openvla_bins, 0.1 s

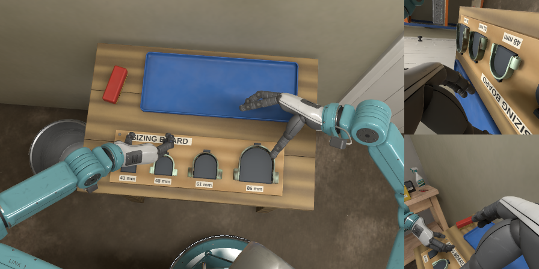R 122 -10 985, -72 51 48, -51 -85 15, 96, tips 15 -12 123, 21 106 124, 4 106 125. L -134 9 1172, 8 -45 89, -99 -12 3, 72, tips 15 -4 125, 21 -88 125, 4 -95 125. Base. Camera 1221, -1 -22 -98

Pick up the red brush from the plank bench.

128 128 128 128 128 128 255 128 128 128 128 128 128 128 128 128 120 116 131 130 130 131 153 128 127 128 128 129 128 128 131 128 128 128 128
